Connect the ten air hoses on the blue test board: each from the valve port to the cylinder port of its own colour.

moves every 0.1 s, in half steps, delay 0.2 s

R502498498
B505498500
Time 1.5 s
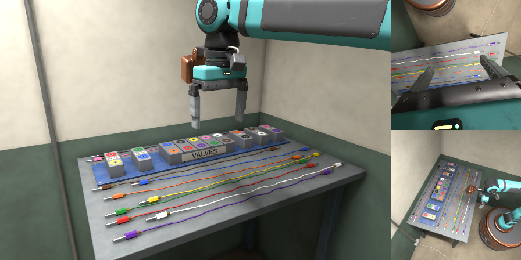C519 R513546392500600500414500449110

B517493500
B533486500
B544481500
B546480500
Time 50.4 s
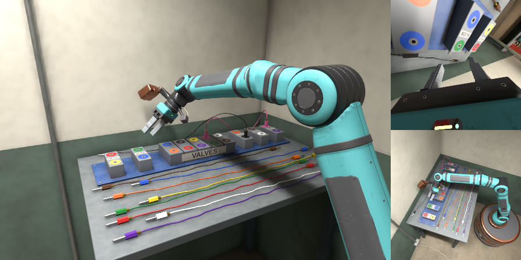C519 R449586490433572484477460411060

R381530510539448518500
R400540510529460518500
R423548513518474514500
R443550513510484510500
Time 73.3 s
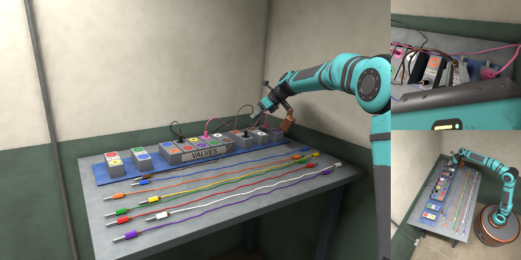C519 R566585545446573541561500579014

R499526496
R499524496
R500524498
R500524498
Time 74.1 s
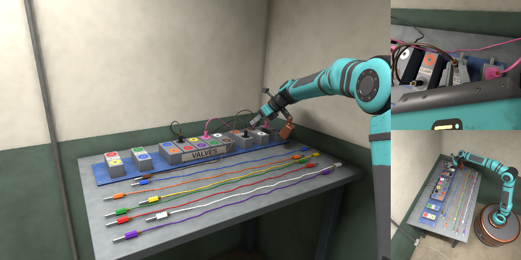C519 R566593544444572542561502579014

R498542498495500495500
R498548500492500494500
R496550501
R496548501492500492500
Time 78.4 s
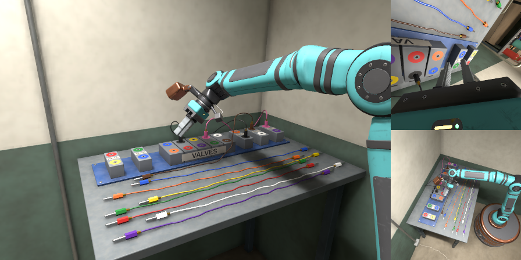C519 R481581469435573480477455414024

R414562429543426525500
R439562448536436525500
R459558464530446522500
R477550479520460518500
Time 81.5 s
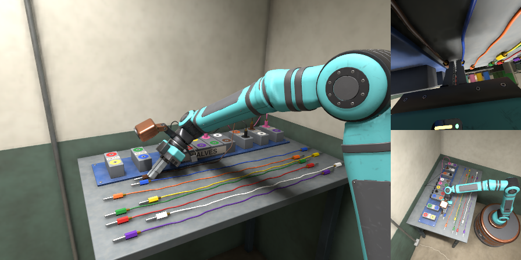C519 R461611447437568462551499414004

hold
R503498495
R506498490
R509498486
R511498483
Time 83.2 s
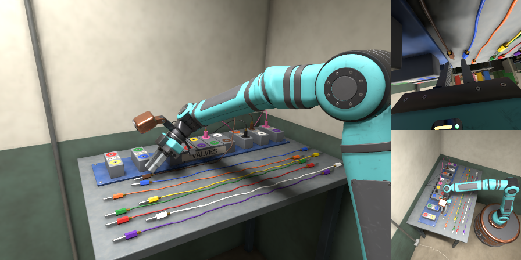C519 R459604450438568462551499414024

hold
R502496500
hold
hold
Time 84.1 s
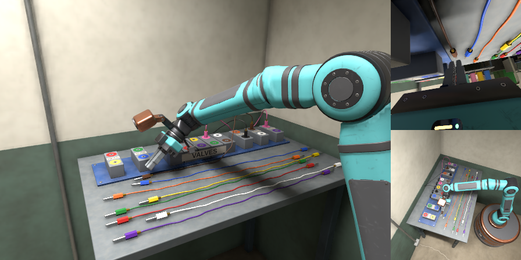C519 R459604451437568463550500414005

R517518474502520500500
R514524480500514500500
R509524486500510500500
R506522490500506500500
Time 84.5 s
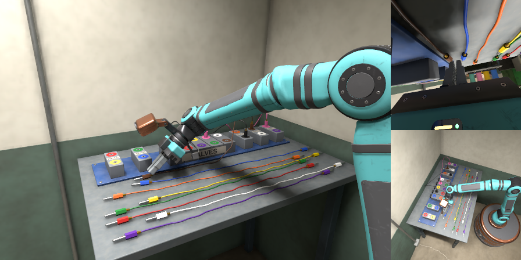C519 R461606447433568469542500409005

R503518495
R502510498
R502506500
hold
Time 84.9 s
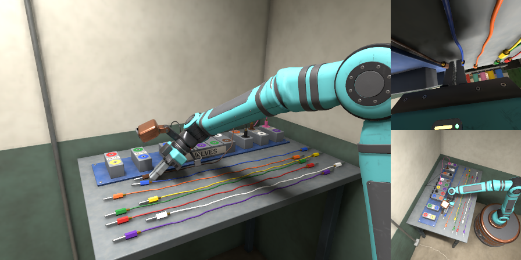C519 R462610445432568473536500407005

hold
R503498495
R506498490
R507498486
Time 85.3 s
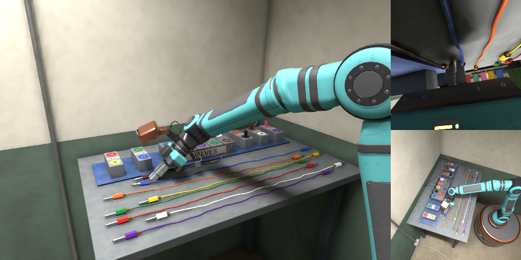C519 R462612445432568474536500407005

R509498486
hold
hold
R502490498
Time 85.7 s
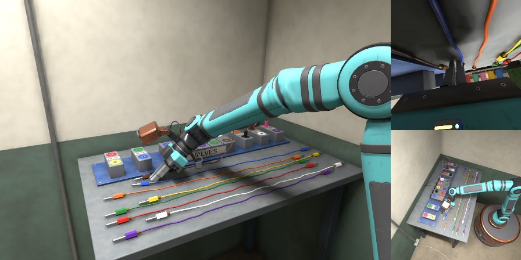C519 R463612443432568474536500407004

R500482500500498500500
R497470507500494500500
R493466514500490500520
R487466525500486500500
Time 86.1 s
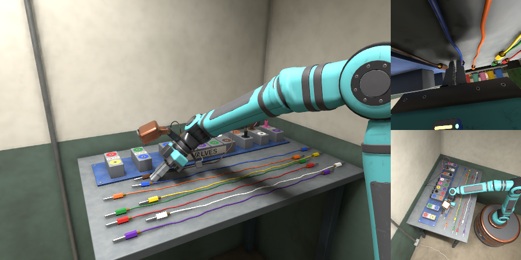C519 R463610443432568473537500407005

R482470531500482500500
R481476533500480500500
R482482529500482502500
R488488521500486502500
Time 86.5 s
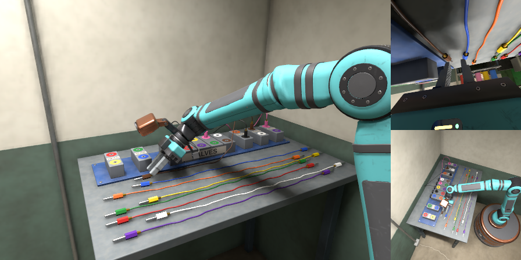C519 R461605447435568467545500410025

R492492512
R497494507500496500500
hold
hold
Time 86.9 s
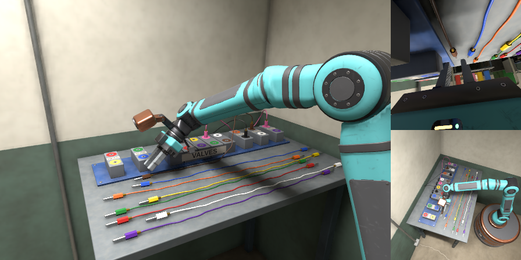C519 R458603451437568463551501414025

hold
R499504496
R496512493
R493520489
R492524490
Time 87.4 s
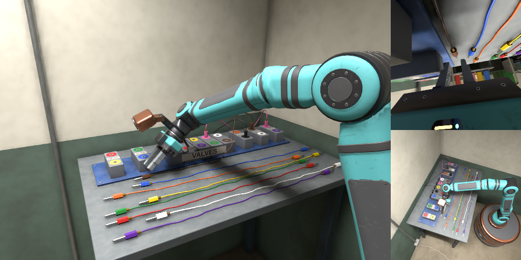C519 R458604451437568462552500414025

R494524491
R497520495
R500514498500498500500
hold
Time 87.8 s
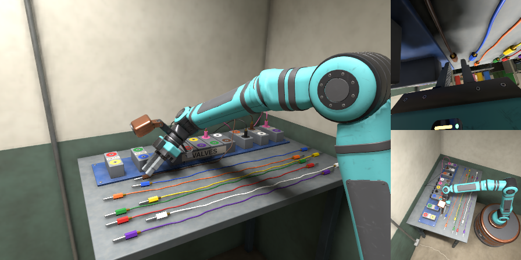C519 R457608450437568462552500414025

hold
R502498498
R505498493
R506500490
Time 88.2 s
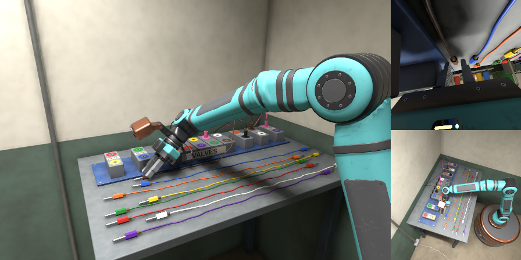C519 R457610450437568462552500415025

R509502486
R509506486
R510510488
R506508492
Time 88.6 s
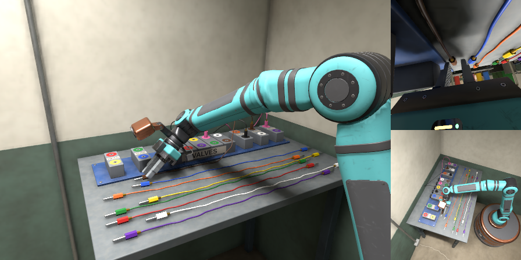C519 R457610449437568462552501415025

R505504497
R503502497
R502502498500500500476
hold
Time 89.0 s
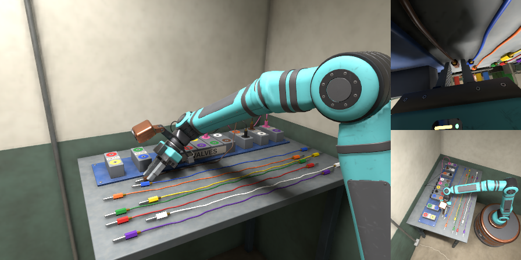C519 R458612447437568462552500415024

R500502500
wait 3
R502494502503500497500
R507482503505498493500
R517460502508496488500
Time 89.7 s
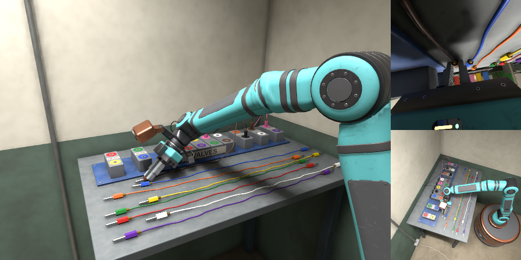C519 R458612447437568461553500415014

R531438499511492483500
R548424487516488478500
R565424471519486473500
R581428451521486473500
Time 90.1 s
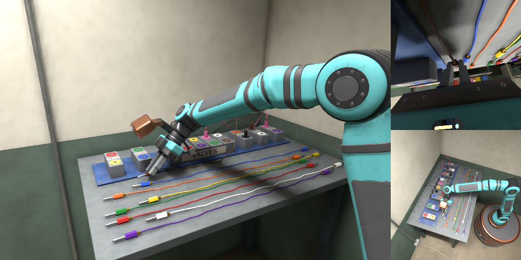C519 R461605448444574463555500416014

R595436440521488473500
R605442437521486473500
R611444446522486470500
R613444464525484468500
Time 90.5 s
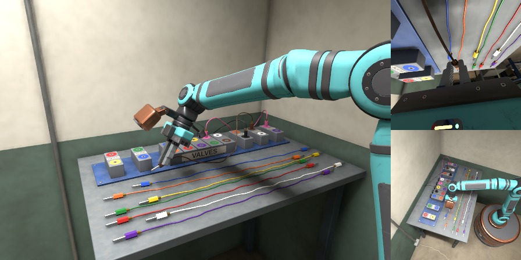C519 R475594440459586469561501421014

R614446487527484467500
R611446512529482467500
R608450533530482469500
R604452550532482468500
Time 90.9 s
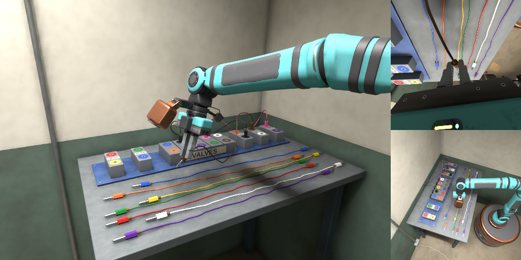C519 R494584434478595480569501427014

R601454559532482470500
R597454566532484470500
R592454572535484472500
R584458580535484472500
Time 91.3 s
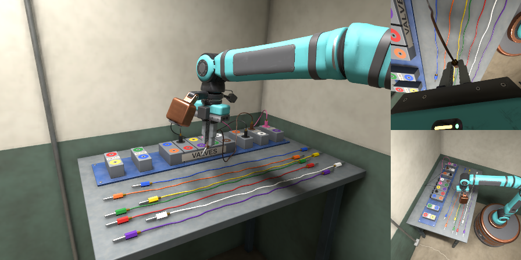C519 R510577441494600494575501434014

R576462590537482471500
R562464603537482473500
R550466614537482475500
R536470625538482477500
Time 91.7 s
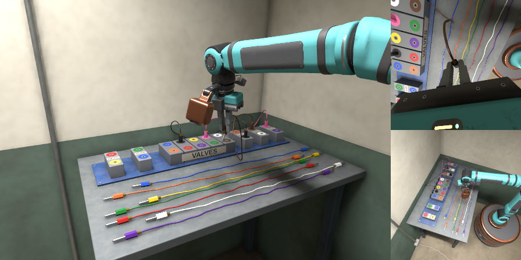C519 R526569456512598517582500443014

R526476634538482477500
R513478639538484479500
R505482640537484481500
R499490633533484484500
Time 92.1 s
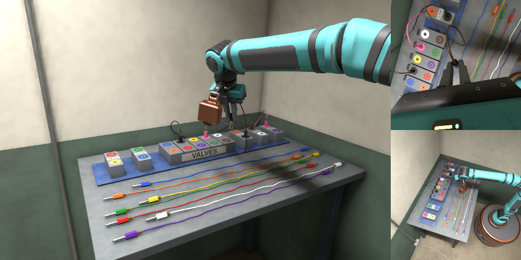C519 R532564478522589540588500452014

R499500621529486485500
R499522595524490488500
R497544566519492492500
R498566535
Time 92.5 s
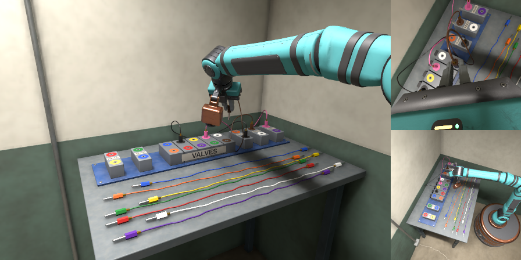C519 R533563500526578557591500459014

R500576516
R501578504
R500570500
R500554498
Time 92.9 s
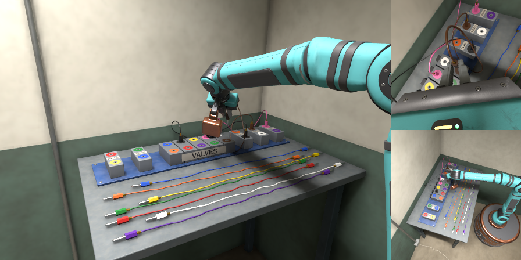C519 R532572506526573563592499462014

R500538498
hold
R502508500
hold
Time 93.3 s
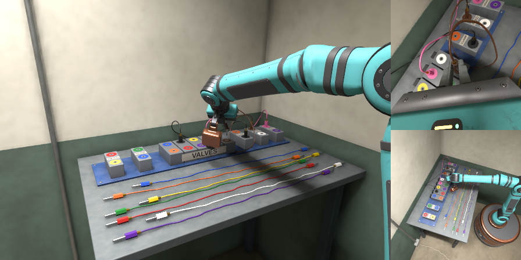C519 R532584506526573563592500462014

hold
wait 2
R500506498502500502500
R500514498
R500522498
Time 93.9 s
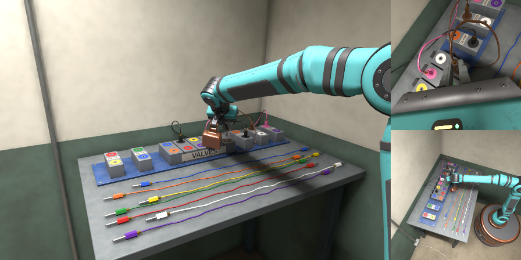C519 R532584507526574563592500462014

R502524498502500500500
R502528498
R502528498
R500530498
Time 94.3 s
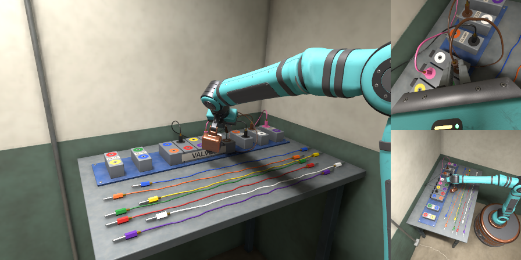C519 R532588507526573563592501462014

R500530500
R502534500
R502538500497500503500
R502538502495500503500
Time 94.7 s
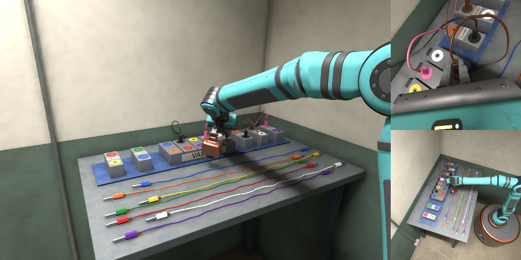C519 R532592506526572564592501462014

R502544502
R502544502490500502500
R502536502
R502534502
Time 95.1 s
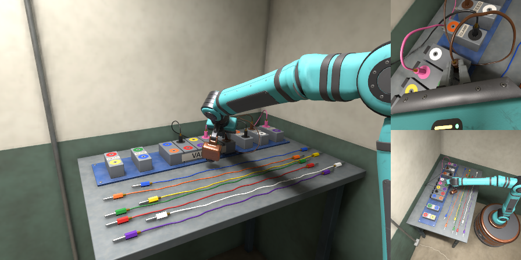C519 R532595506526572565592501462014

hold
hold
hold
R502514500496500501500
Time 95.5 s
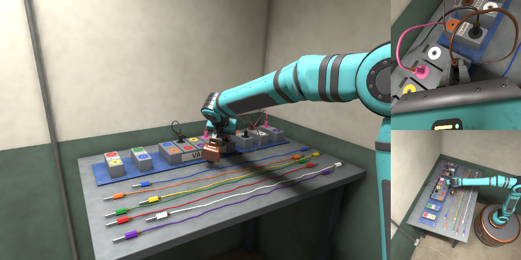C519 R532597507526572564593501462015

R502500500498500500500
R502496500
R502496500500500500510
hold
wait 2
